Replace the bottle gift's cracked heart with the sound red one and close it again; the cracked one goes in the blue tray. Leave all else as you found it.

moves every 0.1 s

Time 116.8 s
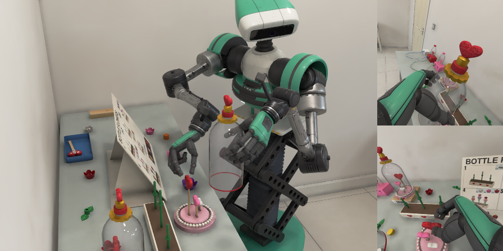C526 R494681540513575435401509491027t515522624i524563626m506565625r490541563l479538556e484650654 L525644515420559502502500600096t517508624i522394623m503398623r486401622l472390598e604688566

R494455521498491503500t500496500i499510499r500500502e477479523 L456499532
R492456525497489504500t500502500i500503500r500500502l500500501 L454501534
R491465529497488504500t500504500 L458503531
R491481529498490504500t500503500l500501501 L470511522500500501500
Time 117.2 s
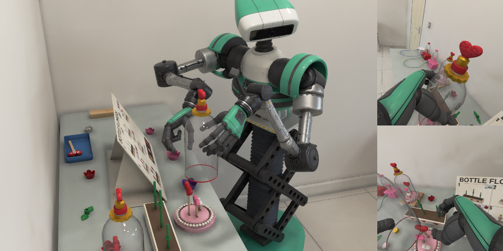C526 R491664550518574435403503477037t515520624i524573625m506572625r490541565l479538558e474643665 L507645527419559502502500600096t517508624i522394623m503398623r486401622l472390598e594688568

R493496524498493503500 L484517512
R496503514499496501500l500501501 L495515504
R499502505
Rl500500501
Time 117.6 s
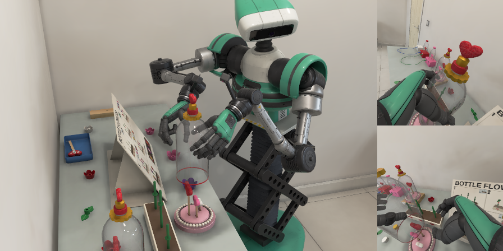C526 R489663557520573435405500470036t515521624i524573625m506572625r490541566l479539559e470645673 L503650531418558502502500600096t517508624i522394623m503398623r486401622l472390598e593690571

hold
hold
hold
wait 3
L501510501499500499500
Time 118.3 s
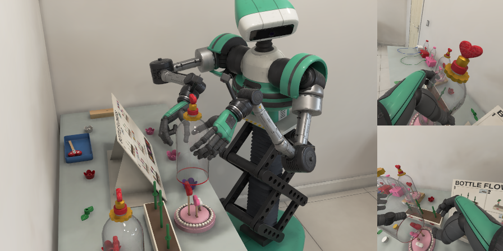C526 R489663557520573435405500470036t515521624i524573625m506572625r490541566l479539560e470645673 L503650530418558502502500600096t517508624i522394623m504398623r486401622l472390598e593690571

L501521501499500498500
L500530501500500498500
L499532500500500498500
L499534500501500497500e516509509
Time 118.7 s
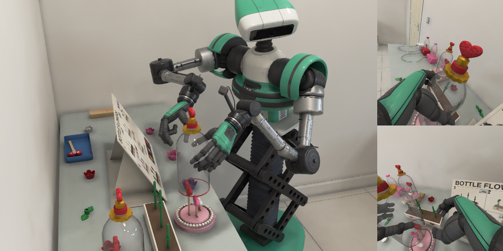C526 R489663557520573435405500470036t515521624i524573625m506572625r490541566l479539560e470645673 L503663530420561502502500600096t517508624i522394623m503398623r486401622l472390598e598694575

L499534500501500497500
L499534500501500497500
L499534500501500497500
L499530500501500497500
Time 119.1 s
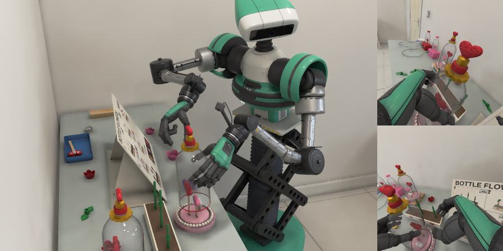C526 R489663557520573435405500470036t515521624i524573625m506572625r490541566l479539560e470645673 L503677530423564503502499600096t517508624i522394623m503398623r486401622l472390598e604698579

L500525500
L500514500500500499500
hold
hold
hold
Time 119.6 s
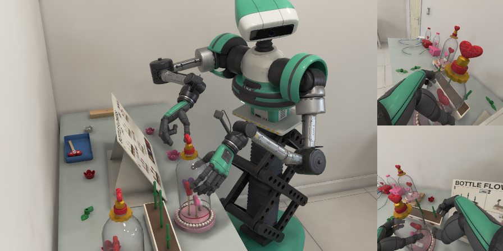C526 R489663557520573435405500470036t515521624i524573625m506572625r490541566l479539560e470645673 L503682530424565503502498600096t517508624i522394623m503398623r486401622l472390598e605699581

L500502500
L500505501
L500507501
L500505501
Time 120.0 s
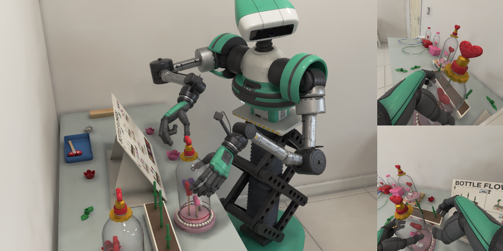C526 R489663557520573435405500470036t515521624i524573625m506572625r490541566l479539560e470645673 L502684530424565503502498600096t517508624i522394623m503398623r486401622l472390598e606700581

L500504500
L499504500
L498503499
L496501499
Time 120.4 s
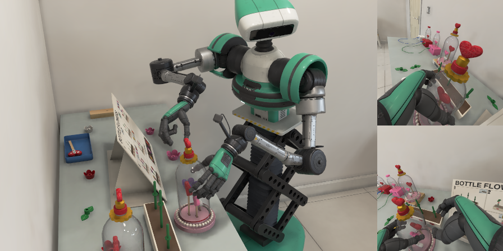C526 R489663557520573435405500470036t515521624i524573625m506572625r490541566l479539560e470645673 L502685530424565503502498600096t517508624i522394623m503398623r486401622l472390598e606700582

L495499499
L495500499
L496501499
L497501500
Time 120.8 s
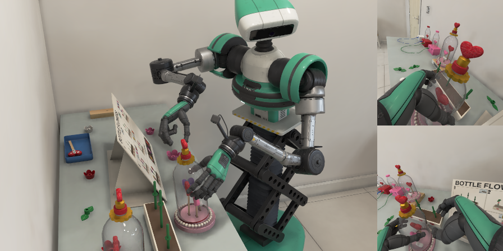C526 R489663557520573435405500470036t515521624i524573625m506572625r490541566l479539560e470645673 L500686530424565503502498600096t517508624i523395623m503398623r486401622l472390598e605700582

L499501500500500501500
L500502500
L503503501499500503500
L504503501498500504500
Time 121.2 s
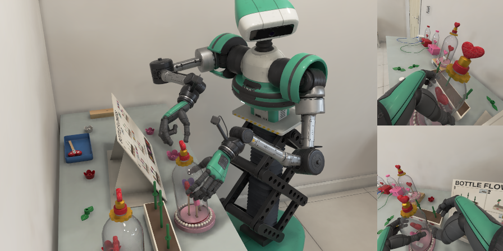C526 R489663557520573435405500470036t515521624i524573625m506572625r490541566l479539560e470645673 L500686530423564503503499600096t517508624i523395623m503398623r486401622l472390598e605700583

L505503502499500504500
L505502501499500503500
L506502502499500502500
L506502502499500502500e510501502
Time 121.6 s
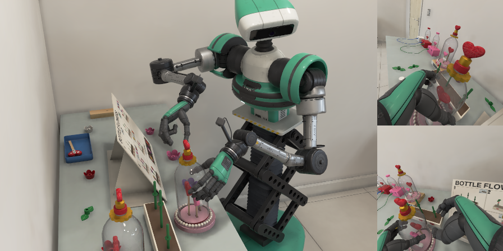C526 R489663557520573435405500470036t515521624i524573625m506572625r490541566l479539560e470645673 L502687530420560502503501600096t519509624i523395623m504398623r486401622l472390598e609702585

L507503502
L507504501500500501500
L506504501500500501500
L504503501500500502500
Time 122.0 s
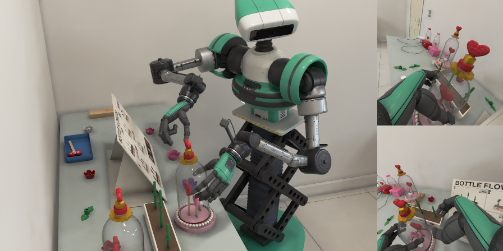C526 R489663557520573435405500470036t515521624i524573625m506572625r490541566l479539560e470645673 L504688531419559501503501600095t518507624i523395623m504398623r486403622l472390598e613702586

L502502501t499493501r500503500
Lt500493501m500504500
Lt500493501
Lt500492502
hold
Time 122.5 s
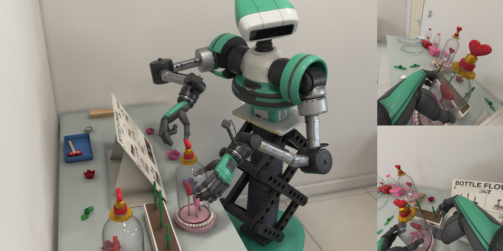C526 R489663557520573435405500470036t515521624i524573625m506572625r490541566l479539560e470645673 L505688531418558501503502600094t519505625i523395623m504398623r486404622l472390598e614702587

hold
L500495500501499498500
L499490500501499496500
L497487499501500496500
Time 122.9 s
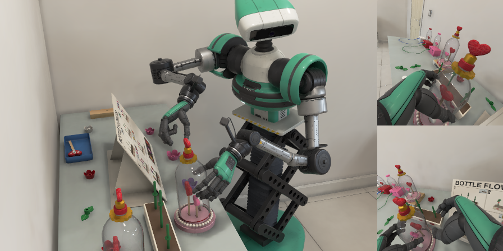C526 R489663557520573435405500470036t515521624i524573625m506572625r490541566l479539560e470645673 L505686531420560501502501600093t519505625i523395623m504398623r486404622l472390598e612702586

L496487499502500495500
L494488498502500495500
L494489499501500496500
L496493499
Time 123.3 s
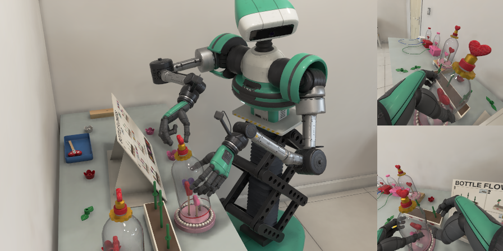C526 R489663557520573435405500470036t515521624i524573625m506572625r490541566l479539560e470645673 L503682530424565503502498600093t519505625i523395623m504398623r486404622l472390598e606699581

L499497500500500499500
L500499500
hold
L501501500500500501500
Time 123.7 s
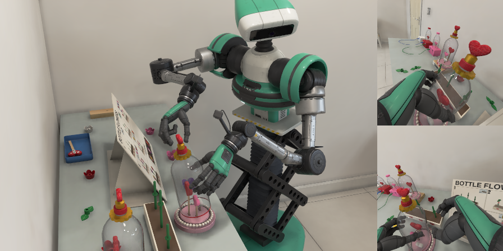C526 R489663557520573435405500470036t515521624i524573625m506572625r490541566l479539560e470645673 L502682530424565503502498600093t519505625i523395623m504398623r486404622l472390598e605699580

L506506501500500506500
L511511502499500510500
L510511502499500508500
L505507501
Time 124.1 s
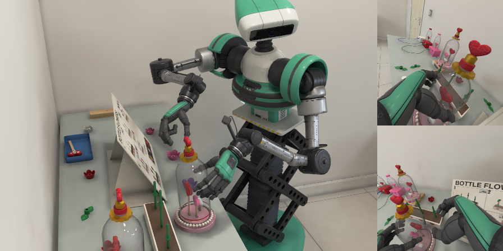C526 R489663557520573435405500470036t515521624i524573625m506572625r490541566l479539560e470645673 L505685531418558502502499600093t519505625i523395623m504398623r486404622l472390598e612702586

L500504501
L499504500
L498503500
L497501499
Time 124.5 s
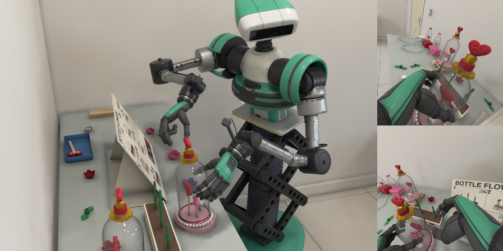C526 R489663557520573435405500470036t515521624i524573625m506572625r490541566l479539560e470645673 L505687531418558502502499600093t519505625i523395623m504398623r486404622l472390598e612702587

L495500499
L495500499
L496500499
L497501499e500499498
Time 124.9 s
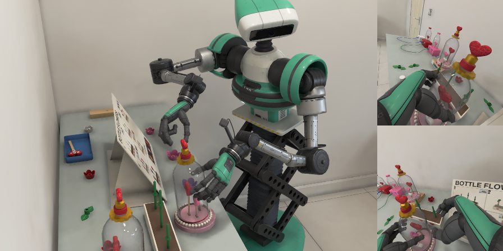C526 R489663557520573435405500470036t515521624i524573625m506572625r490541566l479539560e470645673 L503687530418558502502499600093t519505625i523395623m504398623r486404622l472390598e611702586

L499502500500499501500e502499499
L500503500e503501502
L502503501499500502500
L504503501499500503500
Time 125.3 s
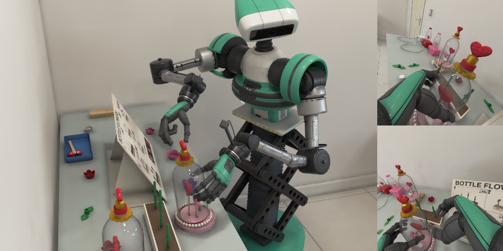C526 R489663557520573435405500470036t515521624i524573625m506572625r490541566l479539560e470645673 L503688530417556501502500600093t520505625i523395623m504398623r486404622l472390598e611702587

L505503502499500504500
L505503502499500504500
L505502502
L506502502499500502500
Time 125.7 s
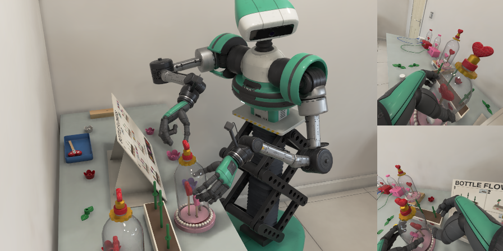C526 R489663557521573435405500470036t515521624i524573625m506572625r490541566l479539560e470645673 L505689531415552501502502600092t520504625i523395623m504398623r486404622l472390598e615703590

L507502502
L507503502500500501500
L505503501500500501500t499494501r500502500
L504504501500500502500t500493501i500502501
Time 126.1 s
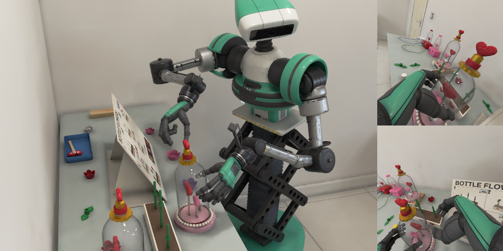C526 R489663557520573435405500470036t515521624i524573625m506572625r490541566l479539560e470645673 L507690532414551500502502600088t520501626i523395624m504401623r487406622l472390598e618704592

Li500503501m500502500
Lt500494501i500504501m500503500
Lt500494501i500505501m500504500
Lt500493501i500504501
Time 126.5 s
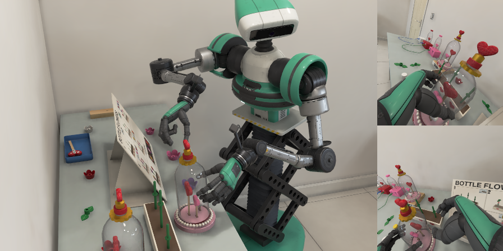C526 R489663557520573435405500470036t515521624i524573625m506572625r490541566l479539560e470645673 L508691532413550500502502600086t520500626i523397624m504402623r487406622l472390598e619704593

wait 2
Lt500497500i500502500m500501500
Lt500501500i500501500m500501500
Li500499500m500499500r500499500l500499499
Lt500501500i500498500m500498500r500498500l500498498
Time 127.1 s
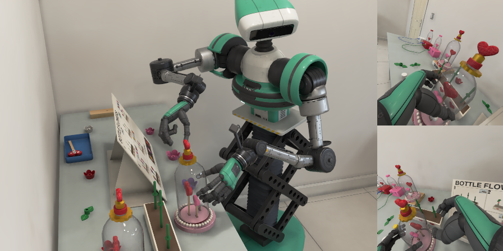C526 R489663557520573435405500470036t515521624i524573625m506572625r490541566l479539560e470645673 L508691532413550500502502600088t520502626i523396624m504401623r487406622l472389598e619704592

Lt500501500i500497500m500497500r500497500l500497498
Lt500502500i500497500m500497500r500496500l500497498
Lt498510496i499495498m500490499r500488499l500493494
Lt497516493i499493496m500487497r500484496l499493494
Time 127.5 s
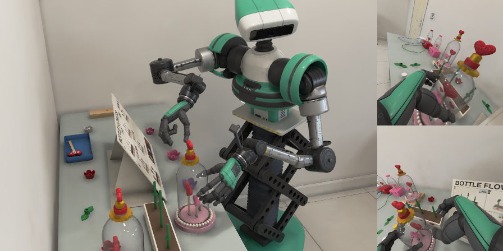C526 R489663557520573435405500470036t515521624i524573625m506572625r490541566l479539560e470645673 L508691532413550500502502600096t519507624i522391623m504393623r487396622l472383593e619704592

Lt496513494i499496497m500490498r501487496
L500500500i499495497m500496499
Lt498503499l501500500
Ll500501501
Lt499503498i500492495m500498499r500497498l500500499
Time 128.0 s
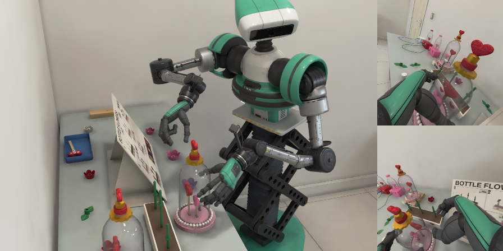C526 R489663557520573435405500470036t515521624i524573625m506572625r490541566l479539560e470645673 L508691532413550500502502600096t515519619i521390623m504387621r488387618l471382591e619704592

Lt500506496i500488492m500494496r500493495l499496496
L501499500t498506496i500489493r500494496l499497497
Lt499504498i500495496l500499500
L502498500t500502499i500500499l501503503
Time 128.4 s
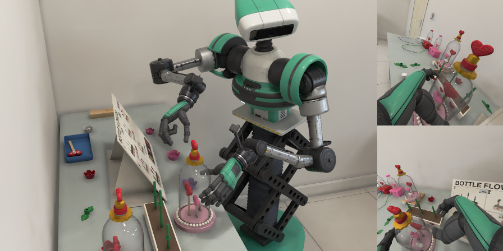C526 R489663557520573435405500470036t515521624i524573625m506572625r490541566l479539560e470645673 L508690532413550500502502600096t514525616i521379616m504381617r488381614l471379588e619704592

L510494500l501504504
L520488499
L528484499l500501501
L530482499
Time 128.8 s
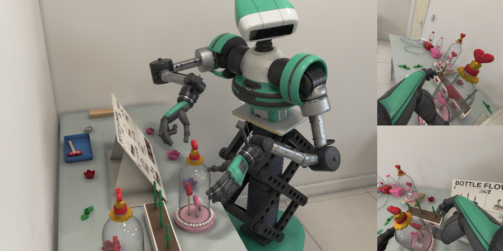C526 R489663557521573435405500470036t515521624i524573625m506572625r490541566l479539560e470645673 L514687531413550500502502600096t515526615i521381616m504381617r488380614l472384594e624703592

L531480500
L531477499l500499499
L531473499
L531471499
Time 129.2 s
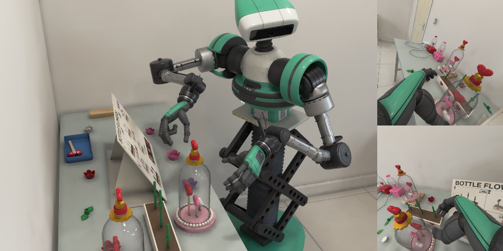C526 R489663557521573435405500470036t515521624i524573625m506572625r490541566l479539560e470645673 L527677532413550500502502600096t515525615i521381616m504381617r488380614l472385594e633699592

L527474499e518490494
L520480500
L511489500
hold
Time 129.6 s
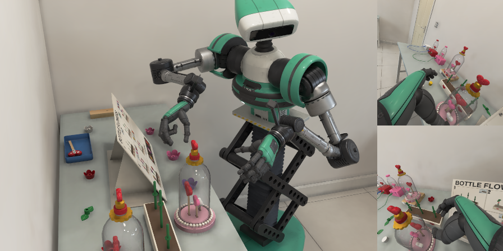C526 R489663557520573435405500470036t515521624i524573625m506572625r490541566l479539560e470645673 L536669532413550500502502600096t515525615i521381616m504381617r488380614l472385594e639696590

hold
hold
hold
hold
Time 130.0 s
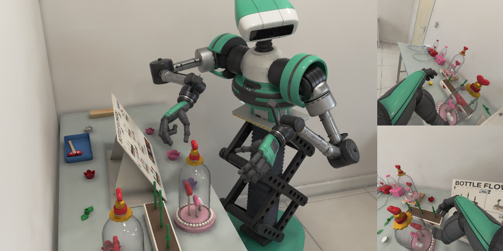C526 R489663557520573435405500470036t515521624i524573625m506572625r490541566l479539560e470645673 L536669532413550500502502600096t515525615i521381616m504381617r488380614l472385594e639696590

hold
hold
hold
hold
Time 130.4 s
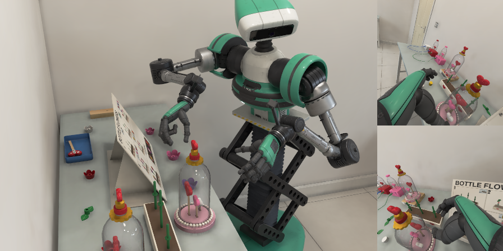C526 R489663557520573435405500470036t515521624i524573625m506572625r490541566l479539560e470645673 L536669532413550500502502600096t515525615i521381616m504381617r488380614l472385594e639696590

done
